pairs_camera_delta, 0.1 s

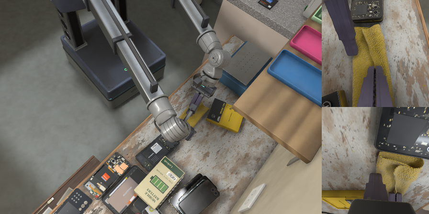R 113 84 1057, 32 7 94, -75 -59 30, 0. L 114 20 1084, -38 79 48, -76 -56 32, 2. Camera 1740, 7 -46 -88

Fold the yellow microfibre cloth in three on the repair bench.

R: position x=+0 y=+0 z=+0 rotation rx=-0.1 ry=+0.0 rz=-0.1 grip=+1 | L: position x=+1 y=+0 z=-2 rotation rx=-0.4 ry=-0.1 rz=+0.0 grip=-2
